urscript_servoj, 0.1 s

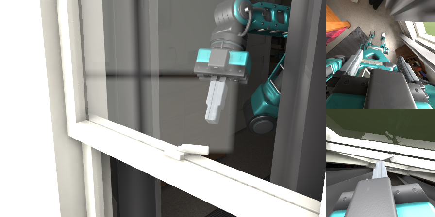R joints 152 -20 114 86 53 70 145, 466 -422 1384, 52 -24 -82, -41 -91 0, 0. L joints 160 -3 -107 55 -21 115 -117, 281 -35 1456, 0 0 -100, 0 -100 0, 94. Torso joints 272. Camera 1154 -516 1627, -95 0 -32, 1 100 0
servoj([2.6532, -0.3552, 1.9822, 1.4960, 0.9304, 1.2183, 2.5337]) # right
rq_move(255) # right
servoj([2.7901, -0.0463, -1.8612, 0.9559, -0.3583, 2.0107, -2.0354]) # left
rq_move(0) # left
set_torso([0.272])

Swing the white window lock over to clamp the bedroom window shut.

servoj([2.5979, -0.3097, 1.9902, 1.4387, 0.9546, 1.1932, 2.5430]) # right
rq_move(252) # right
